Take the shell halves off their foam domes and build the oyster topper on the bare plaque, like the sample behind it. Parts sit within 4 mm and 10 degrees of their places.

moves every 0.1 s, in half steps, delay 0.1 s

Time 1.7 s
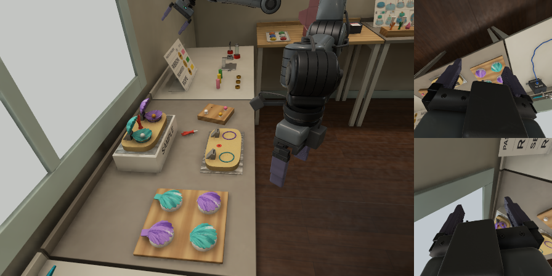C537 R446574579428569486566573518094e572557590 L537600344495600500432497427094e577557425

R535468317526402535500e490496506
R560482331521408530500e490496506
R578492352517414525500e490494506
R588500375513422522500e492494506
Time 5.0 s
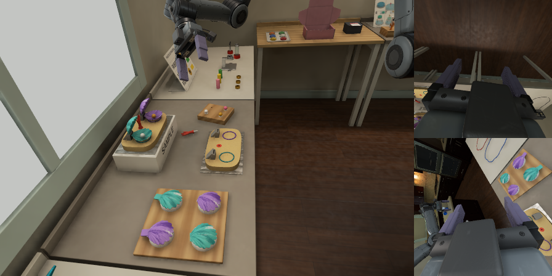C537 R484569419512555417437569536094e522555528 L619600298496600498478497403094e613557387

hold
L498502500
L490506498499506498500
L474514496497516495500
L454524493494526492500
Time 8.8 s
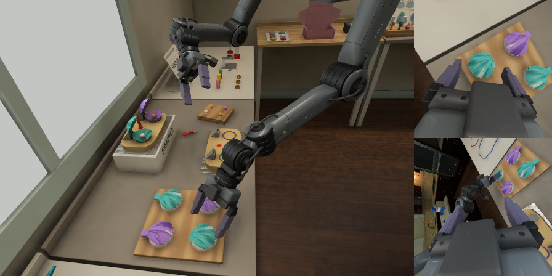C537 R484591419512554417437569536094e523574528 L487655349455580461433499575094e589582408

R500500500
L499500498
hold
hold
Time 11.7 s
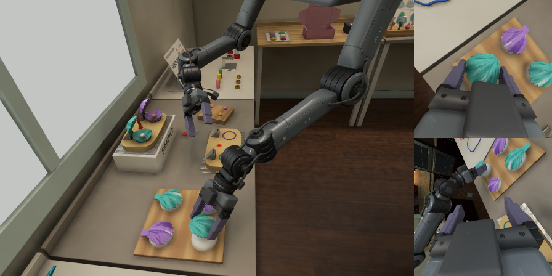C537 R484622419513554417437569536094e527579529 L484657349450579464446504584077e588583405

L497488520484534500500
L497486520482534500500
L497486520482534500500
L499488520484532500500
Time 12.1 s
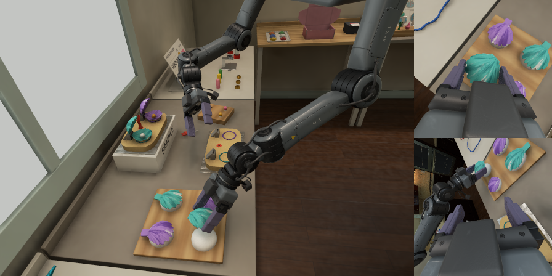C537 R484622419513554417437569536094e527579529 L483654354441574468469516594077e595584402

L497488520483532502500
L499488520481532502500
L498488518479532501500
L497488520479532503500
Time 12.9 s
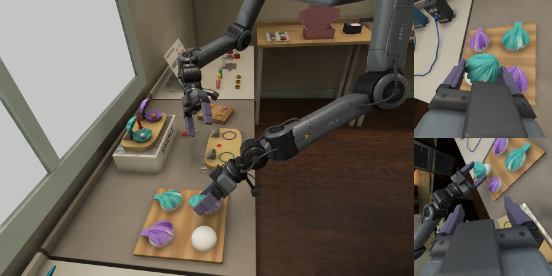C537 R484622419513554417437569536094e527579529 L482649363426564478514545588077e605582394

L499488520477530503500
L501488521476528504500
L499490522476528506500
L499490520476528506500
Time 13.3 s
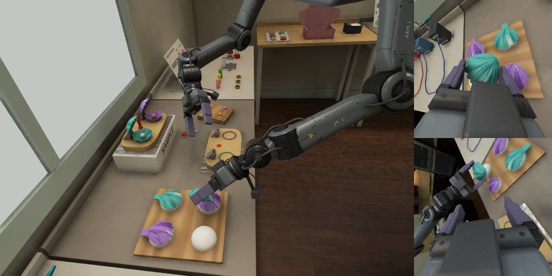C537 R484622419513554417437569536094e527579529 L482646367420558485530561573077e609580389

L498488518475526508500
L500488518473524508500
L499490520473524508500
L499490520473524510500
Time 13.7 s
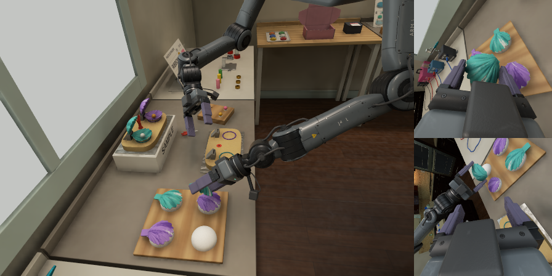C537 R484622419513554417437569536094e527579529 L482644372415551490540575552077e611578385

L499488520473524510500
L501490521473524508500
L499488520473524510500
L499488520473522510500
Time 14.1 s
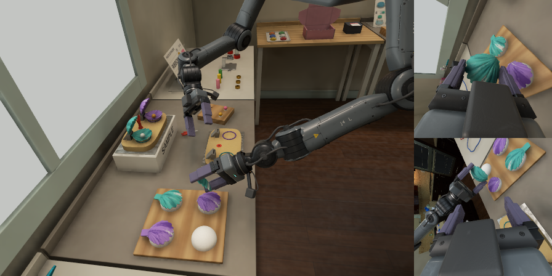C537 R484622419513554417437569536094e527579529 L482641376410544497542587527077e612577382

L499490520471522509500
L499490520470520511500
L500490518474518514500
L501494513484510508500
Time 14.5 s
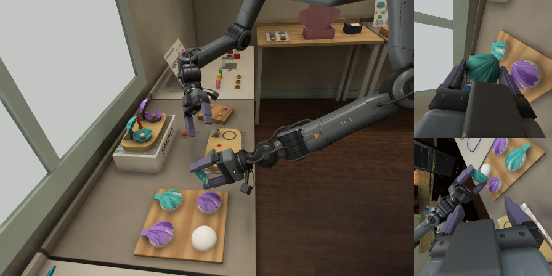C537 R484622419513554417437569536094e527579529 L481639381407537503537593500077e612575380

hold
hold
hold
L500496508488508507500
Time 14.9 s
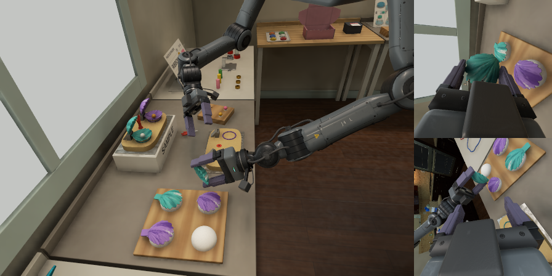C537 R484622419513554417437569536094e527579529 L481638382406534504534594492077e612575380

L500492518474516512500
L499490520470518513500
L499490520470518513500
L500490518469516515500
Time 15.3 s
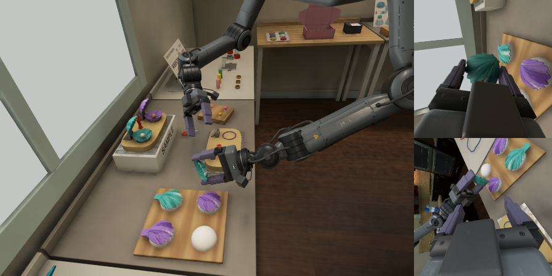C537 R484622419513554417437569536094e527579529 L481636386404527510524593471077e612575379

L502490519469516515500
L501492521469516515500
L501492521469516515500
L499490520471514518500
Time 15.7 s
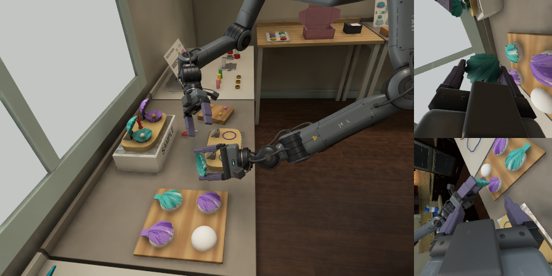C537 R484622419513554417437569536094e527579529 L481634391403519516508585447077e610574378

L500490518470512520500
L501492521469510519500
L501492521469510517500
L501492521470510520500
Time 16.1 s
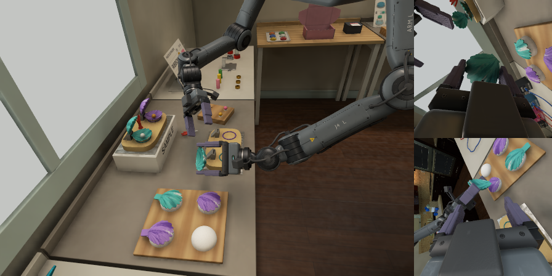C537 R484622419513554417437569536094e527579529 L482632395403510521492570429077e608574378

L502492519470510520500
L501492521470510520500
L501492521470510520500
L501492521470508520500
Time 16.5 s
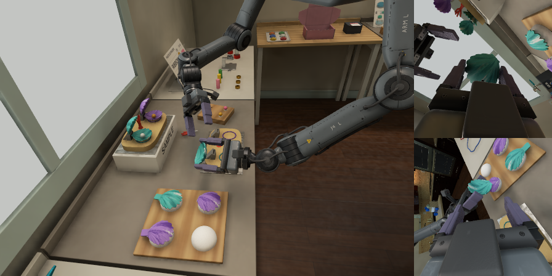C537 R484622419513554417437569536094e527579529 L482631400404502528477549416077e605574379

L502492519470506521500
L501494521470506523500
L501494521471504524500
L501492521472504522500
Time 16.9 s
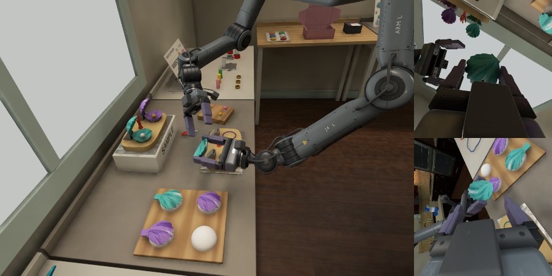C537 R484622419513554417437569536094e527579529 L482629404406493533466523409077e602575381

L503492521470504521500
L502494519471504524500
L502496519473502524500
L502494519473500524500
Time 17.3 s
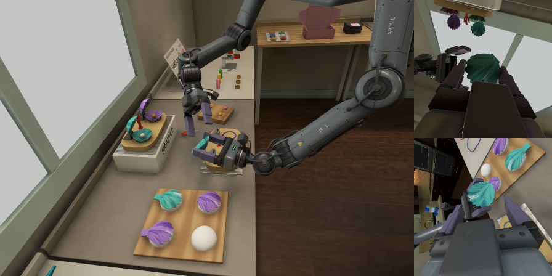C537 R484622419513554417437569536094e527579529 L483628409409484538462496408077e598577384

L502494517474500520500
L501496513482502516500
L500498508489500510500
L501500504495500505500
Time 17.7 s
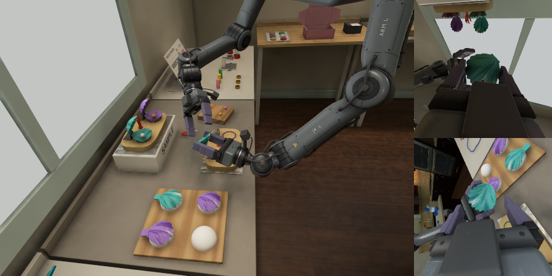C537 R484622419513554417437569536094e527579529 L483627412412478542464475410077e594578388

hold
hold
hold
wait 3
R501502496
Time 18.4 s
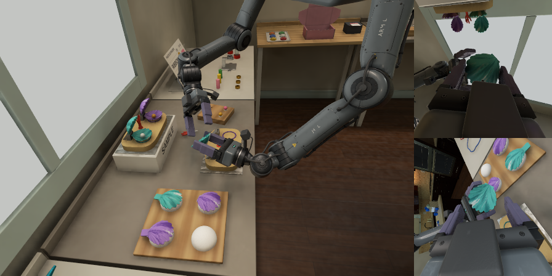C537 R484622419513554417437569536094e527579529 L483627412412477542464474411077e594578388

R502506490502500500500
R504510483
R504514476
R504514474
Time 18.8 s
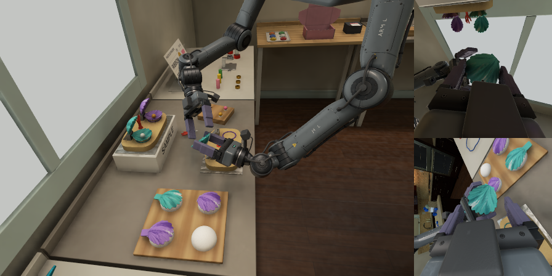C537 R484624416513555417437569536094e527579527 L483627412412477542464474411077e594578388

R504514474501502502500
R505514479
R504512483500500500481
R501508488
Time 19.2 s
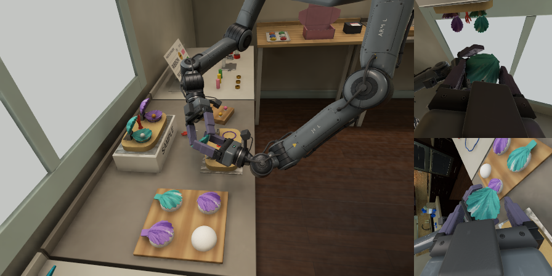C537 R486627411512556418437568537094e527578523 L483627412412477542464474411077e594578388

R499506494
hold
R500500498
hold
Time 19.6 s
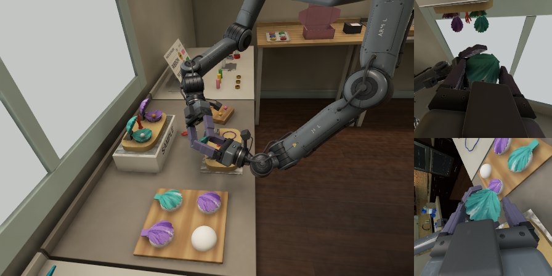C537 R486628409512555418437568537079e526578522 L483627412412478542464474411077e594578388

hold
hold
hold
hold
L500500500500500500511
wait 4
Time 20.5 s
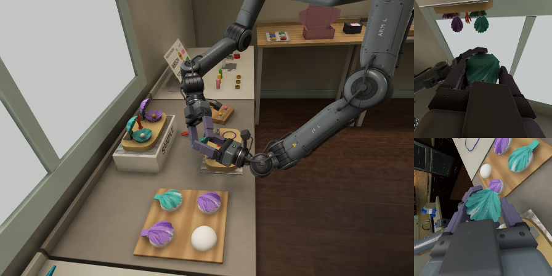C537 R486628409512555418437568537076e526577521 L483627412412478542464474411083e594578388

hold
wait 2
L505502497
L514504493
L526506488
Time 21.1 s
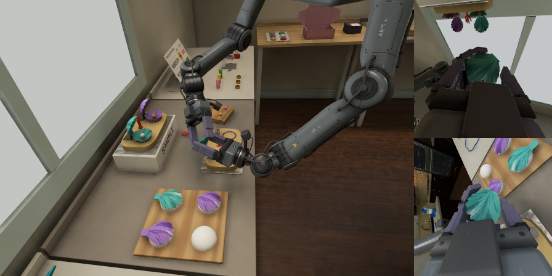C537 R485628409512555418437568537076e526577521 L484627412412478542464474411088e594578388

R500500500 L531510483501498496500
R498500501 L526512480501496488500
R493498502 L514514475500494482506
R488496505 L504518474502492474500
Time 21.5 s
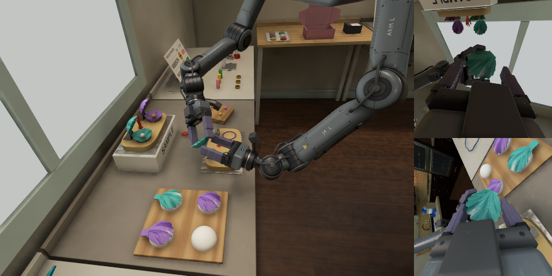C537 R485628409512555418437568537076e526577521 L489629408410483540464476410088e599577384

R486498513502502500500 L500522475502490466500
R491504527505504503500 L498524475503488464500
R501510539509508506500 L498524473502486466500
R513520555516512512500 L499524477502486466500
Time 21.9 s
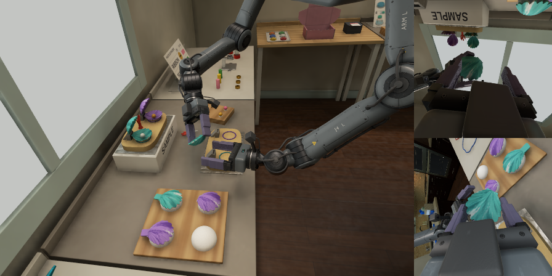C537 R483628414509558419436566540076e526578524 L489634402405505532468487406094e604571375

R525530566521516515500 L498524475504486466500
R532534561520518517500 L498524473504484466500
R532536553522518518500 L499526471502482466500
R533538543524518518500 L501526471502482467500
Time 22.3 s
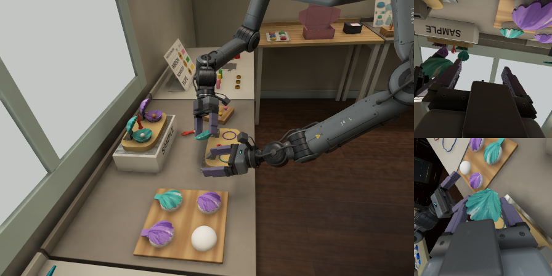C537 R489635427492570429435551557076e538584537 L489640396407530521477497403094e607566368

R531538534524518518500 L501524471502482467500
R533540527522518518500 L500526473502480467500
R533542518522520518500 L501526471501480469500
R533544510524520518500 L500526473501480469500
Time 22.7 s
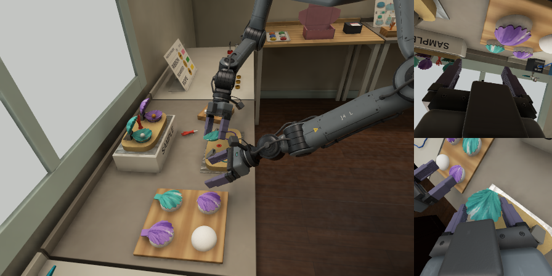C537 R496644434473579445439530573076e547587546 L489646390415552509492503400094e606563365

R533544500524518518500 L503528472501478469500
R529542491523518516500 L502526474501476469500
R526540486521518515500 L503526472499476471500
R518528484516512512500 L503528472499478471500
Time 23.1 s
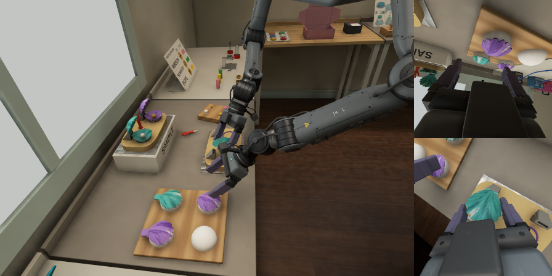C537 R503654434456582464447509584076e546587540 L490651384429570495510504401094e602563365

R509516488511508507500 L504526476500480473500
R501508494505504503500 L502518484498484481500
L502512490499490489500
L501506496499494494500
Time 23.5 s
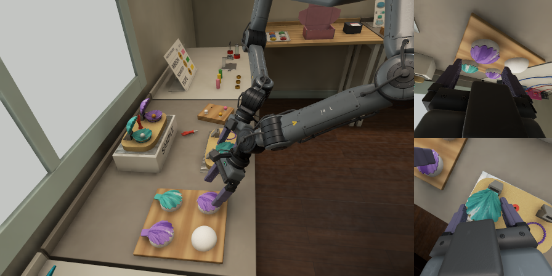C537 R505657431450582472451500587076e545586530 L491656379442581486524500403094e597564367

hold
R500500500
hold
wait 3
R500504500
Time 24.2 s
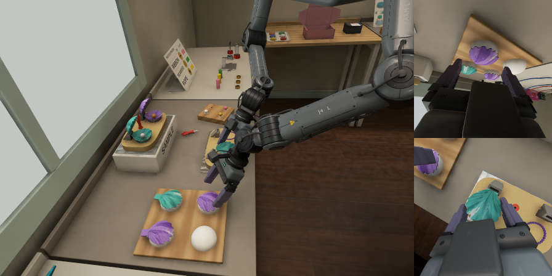C537 R505657432450582472451500587076e545586530 L491657379444582485526500403094e596564368

R502510500
R502518500501500502500
R502524500
R500524500502498500500
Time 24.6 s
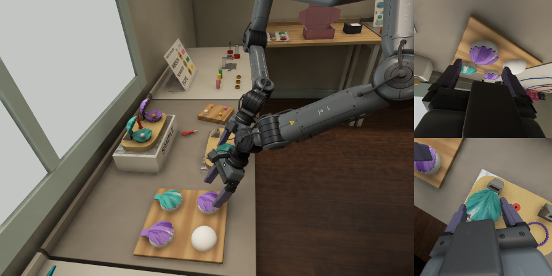C537 R505660432450582472451499587076e545586530 L491657379444582485526500403094e596564368

R500522502
R500514500 L500500500
hold
R500502500
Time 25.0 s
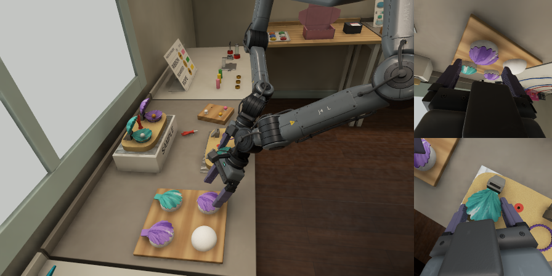C537 R505664432450582473450499587076e546586528 L491657379444582485526500403094e596564368

hold
R500500500
hold
R500500500500500500511
R500500500
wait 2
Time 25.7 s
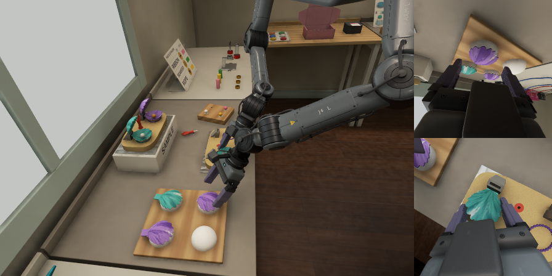C537 R505664432450582473450499587076e546586528 L491657379444582485526500403094e596564368

hold
hold
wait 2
R502494500 L498508500
R505486503 L496516499
